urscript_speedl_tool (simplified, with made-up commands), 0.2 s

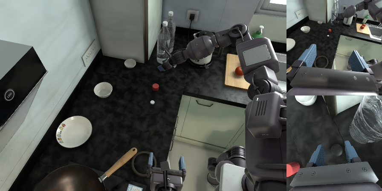R 113 999 1018, -56 75 36, 54 0 84, 57. L 63 696 246, 8 30 95, 99 8 -11, 94. Camera 1050, -2 80 61, 100 2 0

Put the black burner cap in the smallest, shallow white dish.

right: speedl(in_tool([-0.039, 0.013, 0.059, 0.00, 0.00, 0.00]), a=5)
right: rq_move(100)
left: speedl(in_tool([0.000, 0.000, 0.000, 0.00, 0.00, 0.00]), a=5)
left: rq_move(0)
